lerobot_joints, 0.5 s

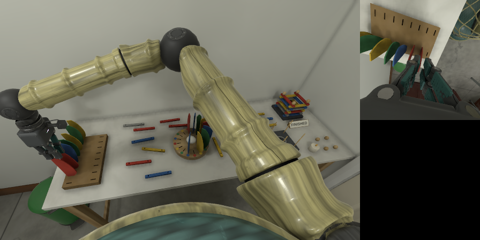R joints 102 -5 78 91 -77 -72 9, 574 348 195, -4 8 -100, -99 10 4, 12. Torso joints 660. Base. Camera 128 -21 729, 66 -18 -73, -26 -97 0
{"j1.pos": 101.7, "j2.pos": -4.9, "j3.pos": 78.2, "j4.pos": 91.3, "j5.pos": -76.6, "j6.pos": -72.5, "j7.pos": 9.1, "grip.pos": 11, "t1.pos": 660.5, "forward.pos": 0.0, "left.pos": 0.0, "turn_left.pos": 0.0}

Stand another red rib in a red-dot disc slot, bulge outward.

{"j1.pos": 101.6, "j2.pos": -5.2, "j3.pos": 77.4, "j4.pos": 91.7, "j5.pos": -77.3, "j6.pos": -71.6, "j7.pos": 9.7, "grip.pos": 11, "t1.pos": 660.4, "forward.pos": 0.0, "left.pos": 0.0, "turn_left.pos": 0.0}
